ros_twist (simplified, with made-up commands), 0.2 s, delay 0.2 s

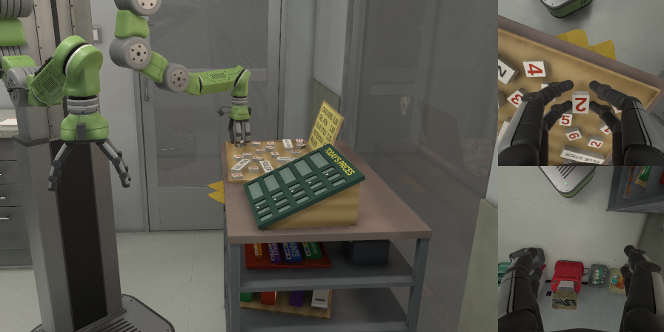R 494 -229 210, 0 0 -100, 61 80 0, 126, tips 18 -74 147, 18 74 147, -18 74 147, -18 -74 147. L 113 610 54, -1 0 -100, -91 41 1, 23, tips 18 19 147, 18 -19 147, -18 -20 147, -18 20 147. Base. Camera 1389 -689 565, -65 69 -32, 73 69 1

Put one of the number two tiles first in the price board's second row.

right_twist: {linear: {x: -0.001, y: 0.002, z: 0.001}, angular: {x: 0.00, y: 0.00, z: 0.00}}
right_gripper: {position: 0.126}
right_thumb: {thumb_x: 0.000, thumb_y: 0.000, thumb_z: 0.000}
right_index: {index_x: 0.000, index_y: 0.000, index_z: 0.000}
right_middle: {middle_x: 0.000, middle_y: 0.000, middle_z: 0.000}
right_ring: {ring_x: 0.000, ring_y: 0.000, ring_z: 0.000}
left_twist: {linear: {x: 0.091, y: -0.044, z: 0.015}, angular: {x: 0.03, y: -0.03, z: -0.04}}
left_gripper: {position: 0.022}
left_thumb: {thumb_x: 0.000, thumb_y: 0.000, thumb_z: 0.000}
left_index: {index_x: 0.000, index_y: 0.000, index_z: 0.000}
left_middle: {middle_x: 0.000, middle_y: 0.000, middle_z: 0.000}
left_ring: {ring_x: 0.000, ring_y: -0.007, ring_z: -0.005}
cmd_vel: {linear: {x: 0.000, y: 0.000}, angular: {z: 0.00}}
